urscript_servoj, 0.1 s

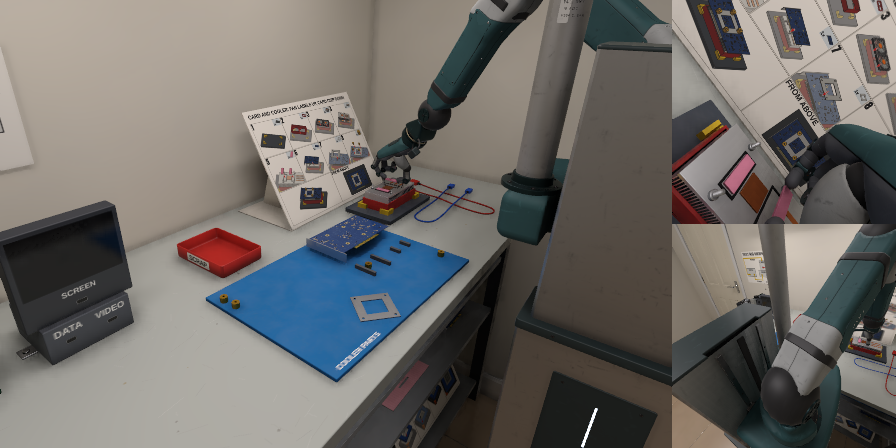R joints -73 46 103 -9 -21, 236 580 70, 23 1 -97, 1 100 2, 19, tips 17 23 107, 17 70 107, 6 44 67. Torso joints 714. Base. Camera -765 33 478, 73 53 -43, 60 -80 2
servoj([-1.2728, 0.7969, 1.7992, -0.1500, -0.3677])
rq_move(205)
set_thumb([0.017, 0.023, 0.107])
set_index([0.017, 0.070, 0.107])
set_middle([0.006, 0.044, 0.067])
set_torso([0.714])
set_base([0.000, 0.000, 0.0000])

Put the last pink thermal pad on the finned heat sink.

servoj([-1.2721, 0.8197, 1.7932, -0.1679, -0.3678])
rq_move(213)
set_thumb([0.017, 0.026, 0.106])
set_index([0.017, 0.067, 0.107])
set_middle([0.006, 0.044, 0.068])
set_base([0.000, 0.000, 0.0002])
